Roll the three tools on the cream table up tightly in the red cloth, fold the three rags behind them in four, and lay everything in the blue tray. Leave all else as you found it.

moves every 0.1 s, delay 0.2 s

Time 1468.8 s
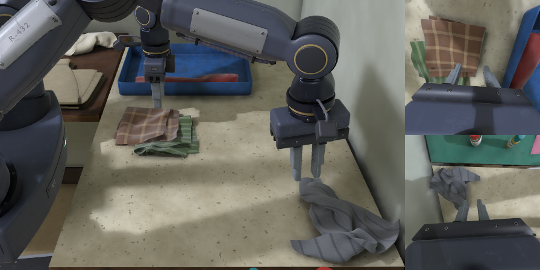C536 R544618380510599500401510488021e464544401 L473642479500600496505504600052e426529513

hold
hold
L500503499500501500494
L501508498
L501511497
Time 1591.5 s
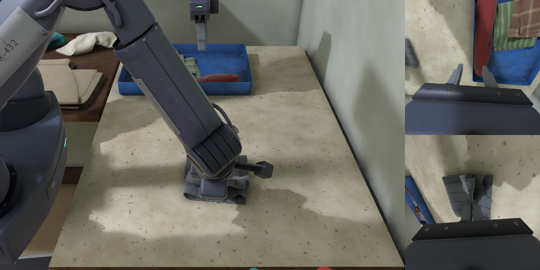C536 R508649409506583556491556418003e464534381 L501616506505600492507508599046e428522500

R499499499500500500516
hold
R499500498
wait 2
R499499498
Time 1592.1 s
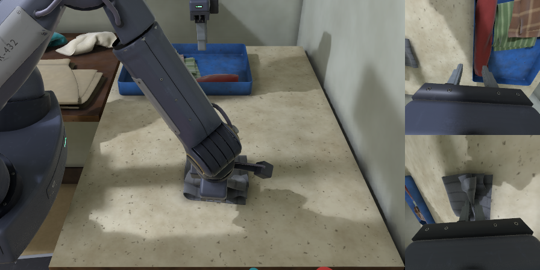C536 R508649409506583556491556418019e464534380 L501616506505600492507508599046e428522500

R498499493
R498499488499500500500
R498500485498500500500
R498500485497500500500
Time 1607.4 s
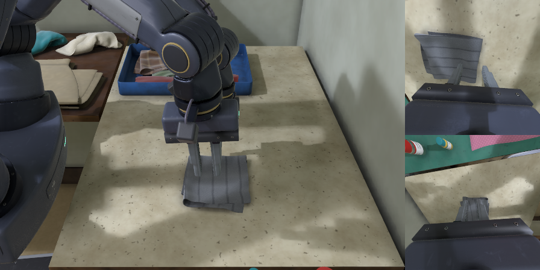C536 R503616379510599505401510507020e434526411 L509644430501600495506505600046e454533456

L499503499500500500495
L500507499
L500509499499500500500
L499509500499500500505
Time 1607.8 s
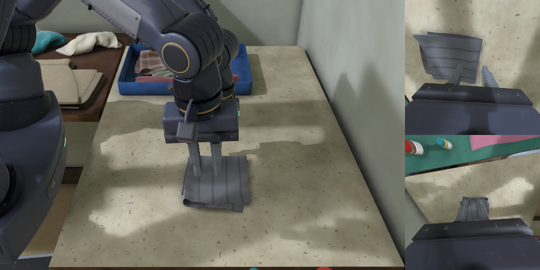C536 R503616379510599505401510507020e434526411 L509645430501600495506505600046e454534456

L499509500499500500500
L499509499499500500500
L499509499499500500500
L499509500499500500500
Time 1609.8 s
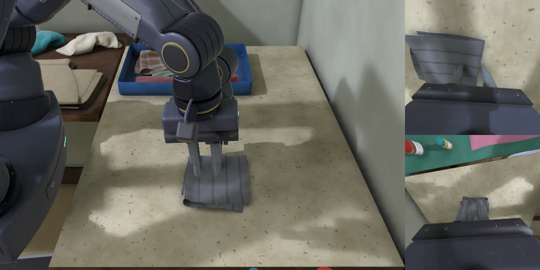C536 R503616379510599505401510507020e434526411 L509653430501600493506507600040e458538456

L499503500499500500493
L499502500
hold
L499502498500500500493
L499502499
hold
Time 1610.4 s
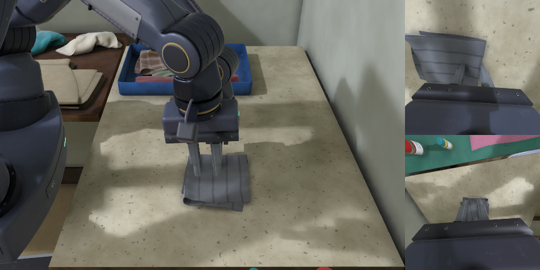C536 R503616379510599505401510507020e434526411 L509653430501600492506508600030e458539456

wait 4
L499502500500500500493
hold
hold
L499502500500500500504
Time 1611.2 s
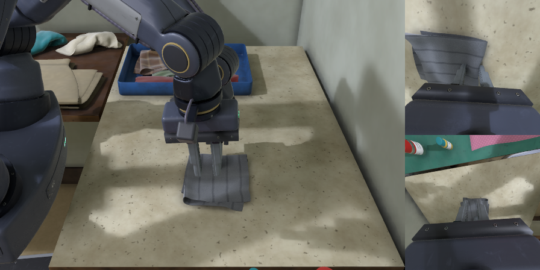C536 R503616379510599505401510507020e434526411 L509653430500600492506508600030e458539456

L498502501500500500493
hold
hold
L499502501501500500493
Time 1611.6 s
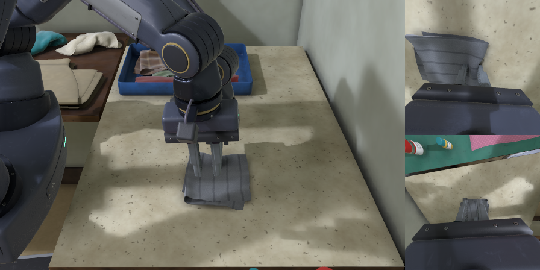C536 R503616379510599505401510507020e434526411 L509653429501600492506508599024e458539457

L499503501501500500493
L498503500
L498503500500500500495
L498502500
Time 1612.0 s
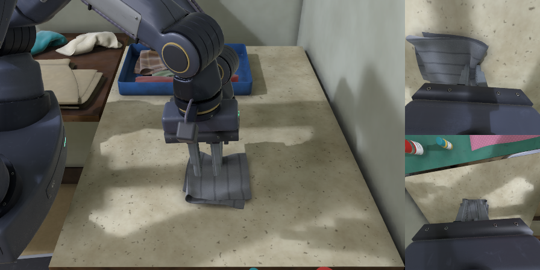C536 R503616379510599505401510507020e434526411 L509653430501600492506508599013e458538456

L498502500500500501495
L498502500500500501504
hold
hold
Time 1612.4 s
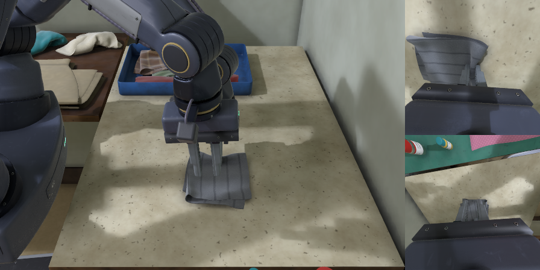C536 R503616379510599505401510507020e434526411 L509653430501600492506508599012e458538457

L498503500501500500500
hold
R499500500 L498502500
hold
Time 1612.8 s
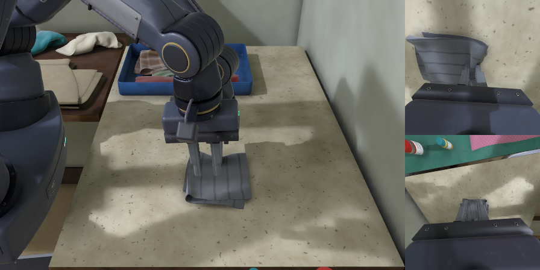C536 R503616379510599505401510507020e434526411 L509653430501600492506508600012e458538456

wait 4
L498502501499500500500
L498501502498500500500
L499499505497500500500
L500497507495500500500
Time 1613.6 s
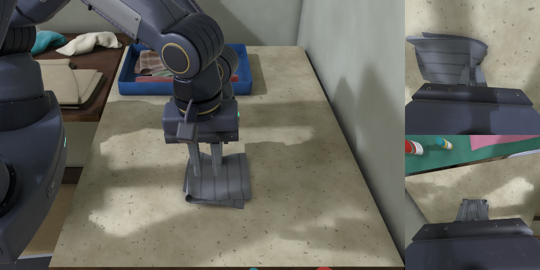C536 R503616379510599505401510507020e434526411 L509653430501600491506509599012e458538458

L500495509493500500500
L500494510492500500500
L499494510492500500504
L500493511492500500500
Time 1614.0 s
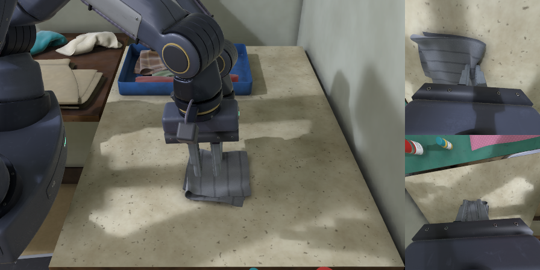C536 R503616379510599505401510507020e434526411 L509651434501598481506519598011e458538466

L500493511493500500500
L501493513494500500500
L500494515495500500500
L501495516496499500500
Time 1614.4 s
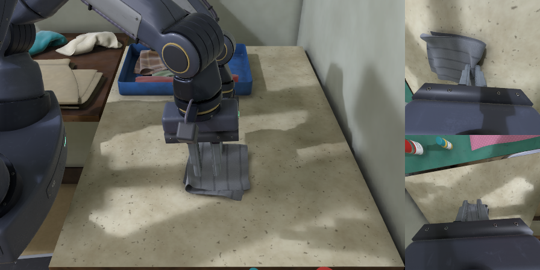C536 R503616379510599505401510507020e434526411 L510649438501596473506527596011e457538476

L501496518497499500500
L501496519497500500500
L502496520498500500500
L502496520498499500500
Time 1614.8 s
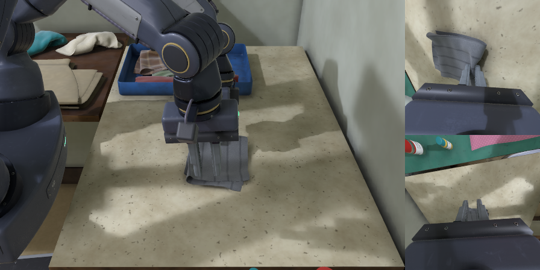C536 R503616380510599505401510507020e434526411 L510647445501595468506532595011e456538483

L502496519498499500500
L501496520498499500500
L501496519498500500500
L501496520498500500500
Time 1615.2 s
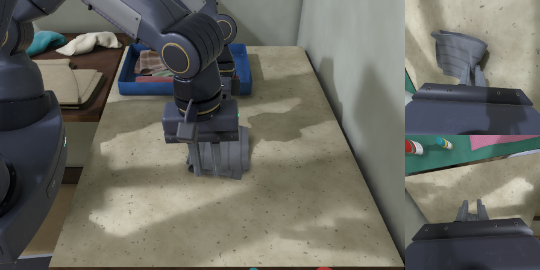C536 R503616380510599505401510507020e434526411 L511646454501594465505535594011e454539489

L501496520498499500500
L501496520498499500500
L501496519498500500500
L502496519498500500500
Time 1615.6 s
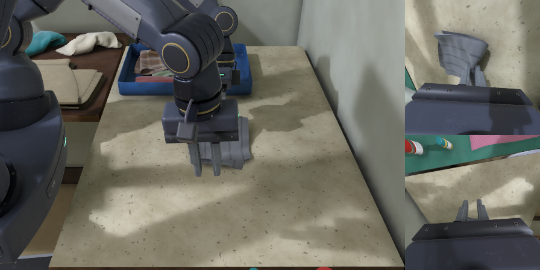C536 R503616380510599505401510507020e434526411 L512644462501593462504538593011e452539495

L502496519498499500500
L501496519498499500500
L501495520498500500500
L501496520498500500500
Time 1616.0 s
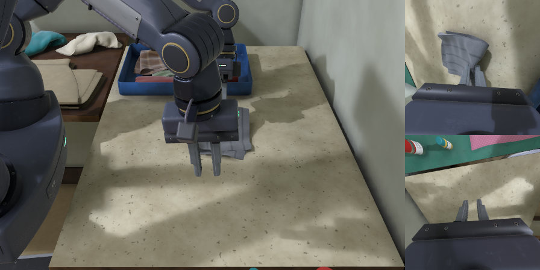C536 R503616380510599505401510507020e434526411 L513643470501591459503541591011e451541500

L501496519498499500500
L501495519498499500500
L502493518
L501492517498500500500
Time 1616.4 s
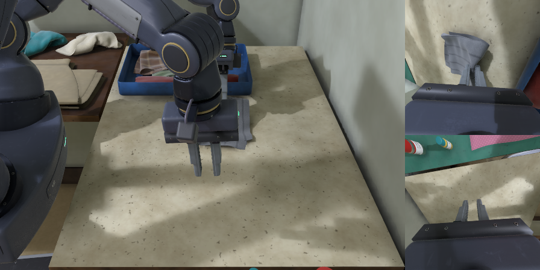C536 R503616380510599505401510507020e434526411 L514641479502590457502543590011e449542504

L501492516
L501491516498500500500
L501491516
L501491518499499500500
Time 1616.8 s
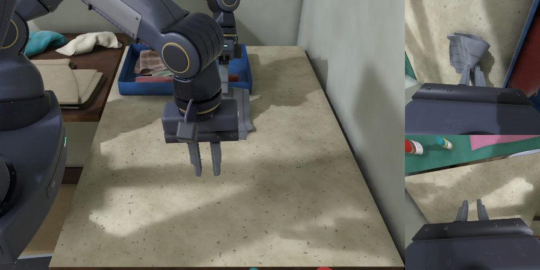C536 R503616380510599505401510507020e434526411 L515638486501589454502546589011e448543507

L501491517499499500500
L501490517498500500500
L501491516498500500500
L501491516
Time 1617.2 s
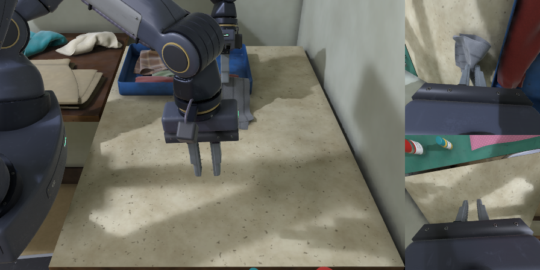C536 R503616380510599505401510507020e434526411 L516635493502588453502547588011e447545509

L500491517499500500500
L500492518
L500494518500500499500
L500495519502499499500
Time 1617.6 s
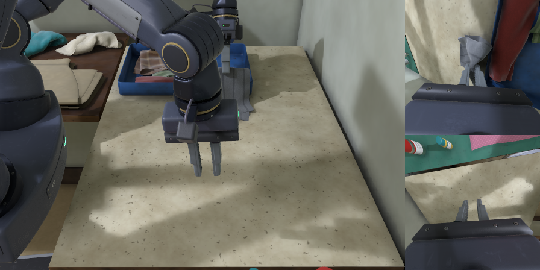C536 R503616380510599505401510507020e434526411 L516631500502587451502549587011e447546512

L500495520
L500496520503500500500
L499497521503500500500
L499498520504500499500
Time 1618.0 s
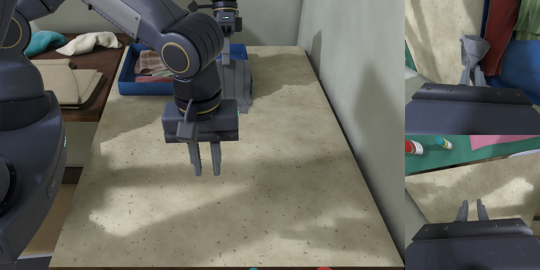C536 R503616380510599505401510507020e434526411 L517630509503588453502547588011e446548513

L499499519504500499500
L499499518505500499500
L499500518505500499500
L499500518505500499500
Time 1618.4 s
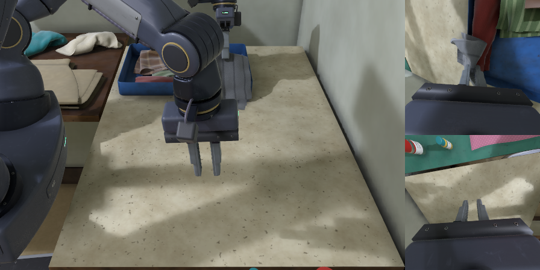C536 R503616380510599505401510507020e434526411 L517630517503591458502542591011e446549514

L499501518505499499500
L500501516505499499500
L500500515505500499500
L499500513504500500500
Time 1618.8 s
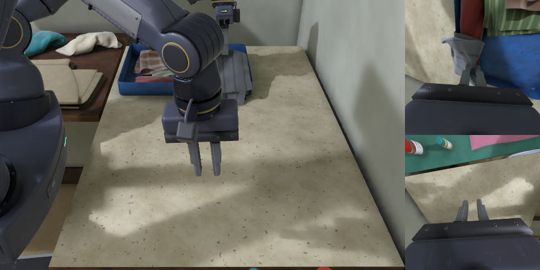C536 R503616380510599505401510507020e434526411 L517630525505593464502536593011e446550515

L499500510503500500500
L499500506
hold
hold
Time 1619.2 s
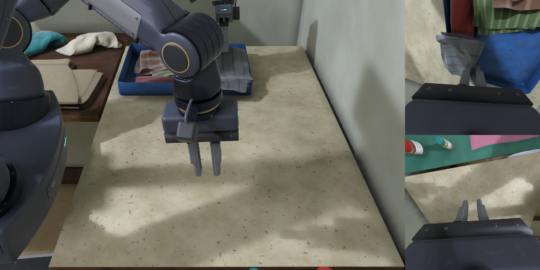C536 R503616380510599505401510507020e434526411 L517631530505595468502532595011e447551515

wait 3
L499498498
hold
L500498498
hold
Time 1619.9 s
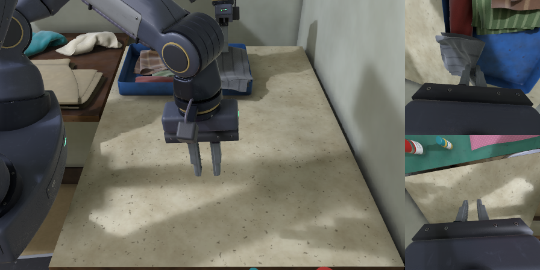C536 R503616380510599505401510507020e434526411 L517631529505595468502532595011e446551515

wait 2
R500498499 L499499500501500500500
R501497499 L498500502
R503496498 L498500504502500500500
R504494498499500499500 L498501506502499499500
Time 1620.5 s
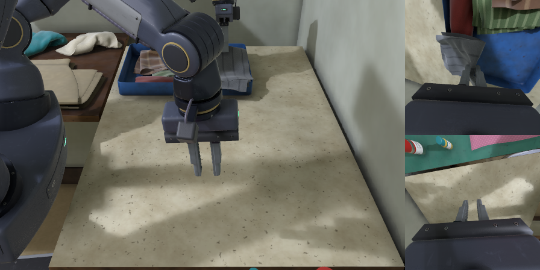C536 R503616380510599505401510507020e434526411 L517631529505595469502531595011e447551515

R505492498 L498501508503500499500
R505491498 L497501510504500500500
R506491497 L498501510504500500500
R507491497 L498501510504499500500
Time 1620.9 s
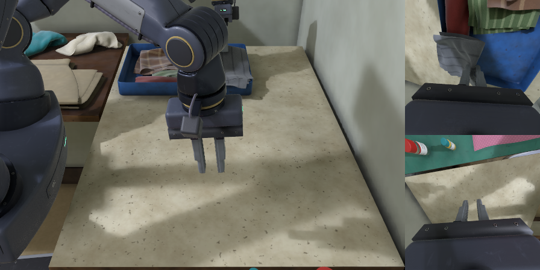C536 R505613379511599504401511507020e435526411 L517632533506596472502528596011e446551516

R507491498499500499500 L498501510504499499500
R506491498 L498501510504500499500
R506491498 L498502510503500500500
R507491497 L498503510503500500500
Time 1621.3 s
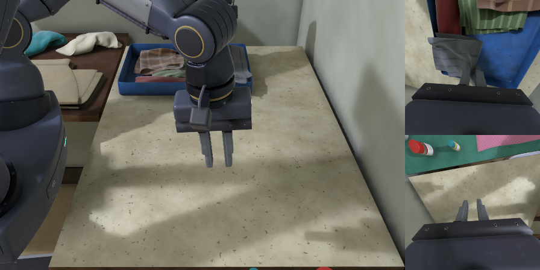C536 R508610379511599503401511507020e435526411 L516633537507597477501523597011e446551516

R507491497500500499500 L498503510504500499500
R507491498499500499500 L498503509504500499500
R507491498499500499500 L498503509504500499500
R508492498 L499504509504500499500
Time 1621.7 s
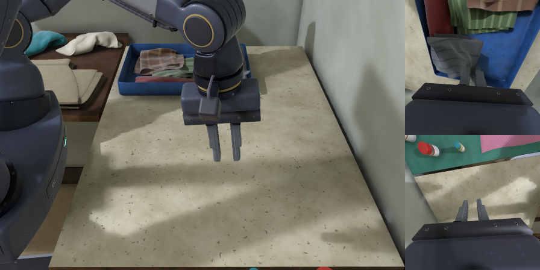C536 R511606378512599503401512507020e437526410 L516634542507598482502518598011e446551516

R507492497500500499500 L499504509504499499500
R507492497499500499500 L499504509503499499500
R507491497 L499505509503500499500
R507491498499500499500 L499505510504500499500
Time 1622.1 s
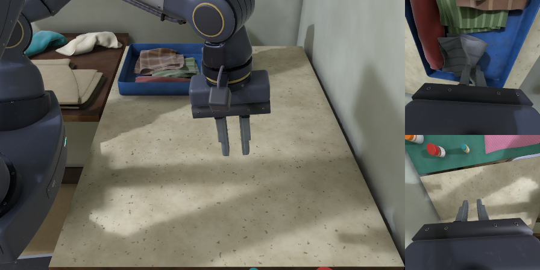C536 R515603378513599502401513507020e438527409 L516636546508599487501513599011e446552517

R507491497 L499504509504500499500
R507492497 L498504509504500499500
R507492497500501499500 L498504509504500500500
R507492498 L499505509503500500500
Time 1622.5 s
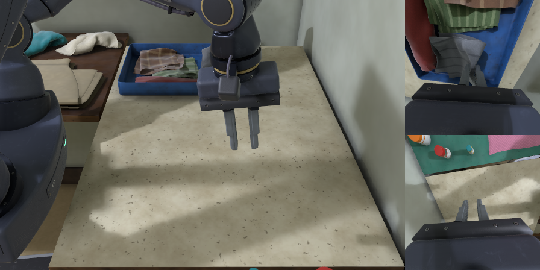C536 R518600377514599500401514506020e440527408 L516639550510599491501508600011e446553517

R507491498500500499500 L499505509503500500500
R507492498 L499506508503500499500
R507492497500500499500 L499506507503499499500
R506492497 L499506507503499500500
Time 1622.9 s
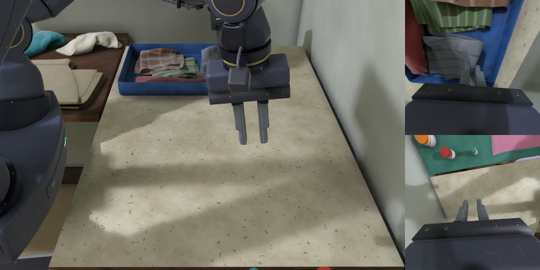C536 R521596376515599500401515507020e441527407 L515641554510599496501504600011e447555518

R506492498500500499500 L499506507503500500500
R506493498 L499506507503500500500
R506493497 L499506507503500500500
R506493497500500499500 L499506507
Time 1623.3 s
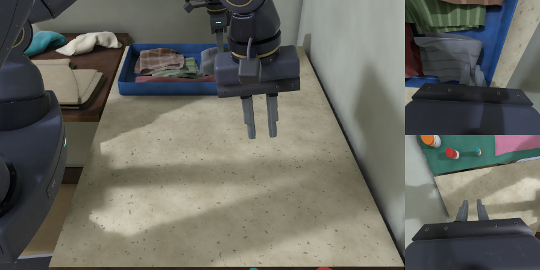C536 R524593376516599500401516507020e443528406 L515644557510599500501500600011e448557518

R506492498 L499505507502500500500
R505493498 L499504506502500500500
R503495498 L499503503502500500500
R501498498 L499501501
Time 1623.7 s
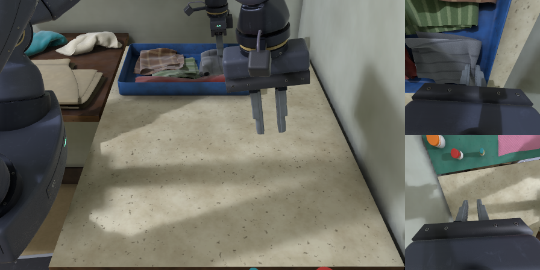C536 R527590375517599500402517507020e445528405 L515647561510599503501497600011e449559519

L499500500
R500499499 L500499500
hold
hold
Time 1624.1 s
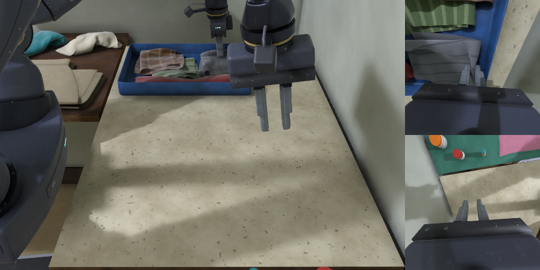C536 R528590375517599500402517507020e445528404 L515648562510599504501496600011e449560519

hold
hold
R498499498
hold
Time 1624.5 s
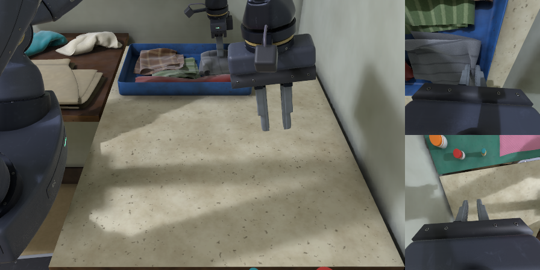C536 R528590375517599500402517507020e445528404 L516648562510599504501496600011e449560519

R499499498
R499500498
hold
hold
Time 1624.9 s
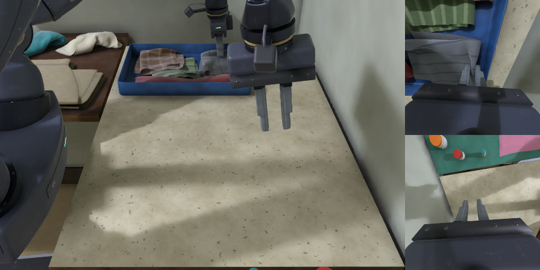C536 R528590375517599500402517507020e445528404 L516648562510599504501496600011e449560519

L499499499500500500514
L499499499500500500511
hold
hold
hold
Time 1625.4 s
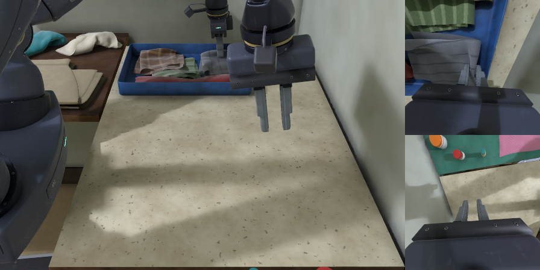C536 R528590375517599500402517507020e445528404 L516648562510599504501496600023e449560519

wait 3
L499499499
hold
L499496499501500499500
L499490500503500499500
L499484501505500500500
L499483500506499500500
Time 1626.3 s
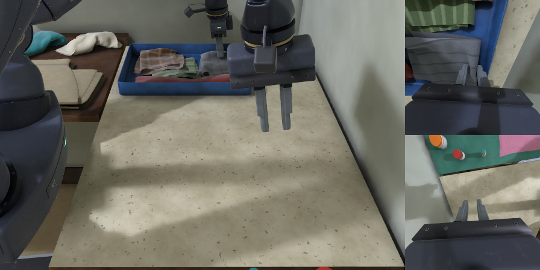C536 R528590375517599500402517507020e445528404 L515647562511599506500494600022e449558518

L499484500506499500500
L499486499505500500500
L499486498504500500500
L499487497504500500500
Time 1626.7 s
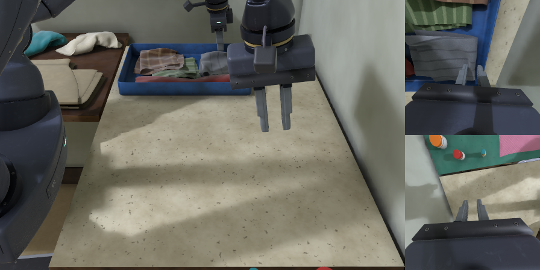C536 R528590375517599500402517507020e445528404 L515641562510599513500487599022e448553515

L499487497504500500500
L499487497504500500500
L499487496
L501487492
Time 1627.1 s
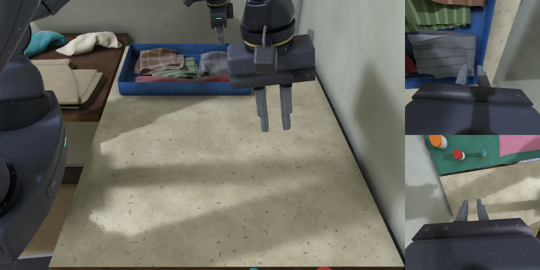C536 R528590375517599500402517507020e445528404 L515636562510598519500481598022e447548512

L501488489499500501500
L501488488
L501488488498500501500
L500488488
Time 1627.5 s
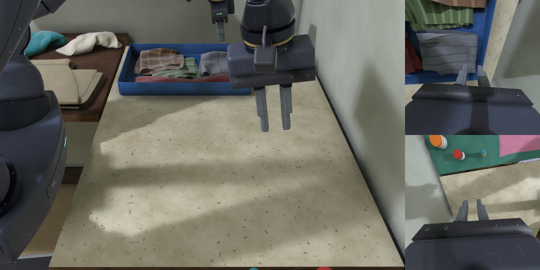C536 R528590375517599500402517507020e445528404 L516631558510598519500481598022e447545510

L501489488498500500500
L501489487
L501488488498500500500
L501488488
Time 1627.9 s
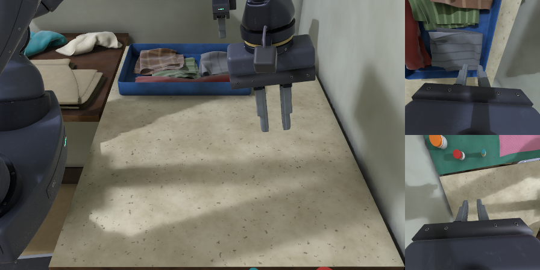C536 R528590375517599500402517507020e445528404 L517627553509598516500484599022e446542509

L501489488498500501500
L501489487
L501488488498500500500
L500488489
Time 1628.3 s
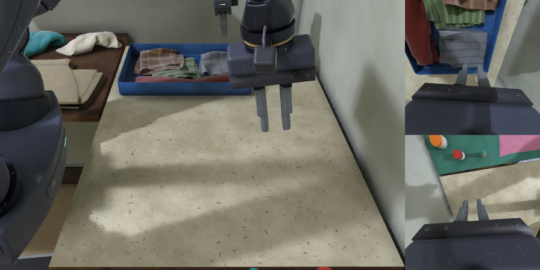C536 R528590375517599500402517507020e445528404 L517623549508599514500486599022e446540507

L500490491499500500500
hold
hold
hold
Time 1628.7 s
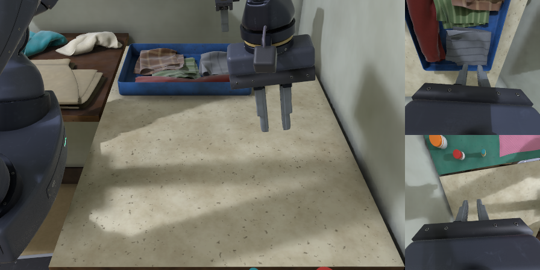C536 R528590375517599500402517507020e445528404 L518620546508599512500488599022e445538506

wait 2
R499499499500500500540 L499499498500500500540
R498499499500500500540 L499498497500500500540
R496499499500500500540 L498497494500500500540
R494499499500500500540 L496495491499500500540
R491498499500500500540 L495493486499500500540
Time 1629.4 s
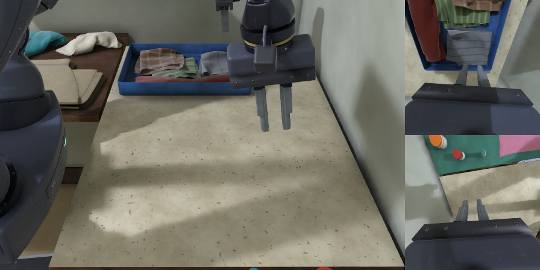C536 R528590375517599500402517507024e445528404 L518619545508599512500488599022e445538505

R489498499500500500540 L494491482499500500540
R486498499500500500540 L493490477499500500540
R484498499 L492488475498500500538
R483497499 L491487472498500500500
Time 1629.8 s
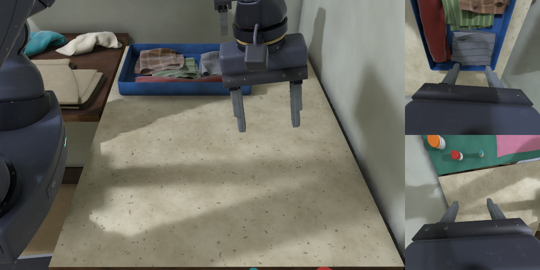C536 R524589375517599500402517507081e441526405 L516617539508599511500489599069e442533503

R483497499500500501500 L490487472498500500500
R482497499 L490487471498501501500
R482497499 L490487472497500501500
R481497500 L490486470
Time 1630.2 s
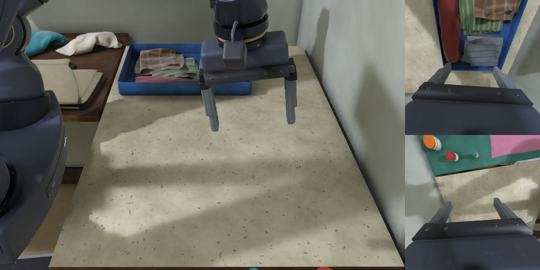C536 R518588375516599500402516507100e436524407 L512612529508599508500492600100e437527499

R482497500500500501500 L489487471498500500500
R481498500 L488487470
R481498500500500501500 L486488471498500500500
R481497500500500501500 L485488470
